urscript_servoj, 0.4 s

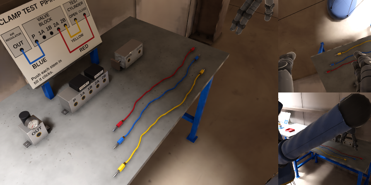R joints 142 44 -120 115 -84 35 63, 647 -285 294, 0 0 -100, 0 100 0, 152, tips 0 -92 177, 15 90 178, -15 90 178. Torso joints 578. Base. Camera 103 549 807, 60 -33 -73, -49 -87 -1
servoj([2.4746, 0.7706, -2.1026, 2.0001, -1.4611, 0.6142, 1.0909])
rq_move(0)
set_thumb([0.000, -0.092, 0.177])
set_index([0.015, 0.090, 0.178])
set_middle([-0.015, 0.090, 0.178])
set_torso([0.578])
set_base([0.000, 0.000, 0.0000])

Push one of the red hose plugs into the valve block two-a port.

servoj([2.5399, 0.7387, -2.2256, 2.0209, -1.3501, 0.6316, 0.9011])
rq_move(29)
set_thumb([0.000, -0.079, 0.176])
set_index([0.015, 0.077, 0.178])
set_middle([-0.015, 0.077, 0.178])
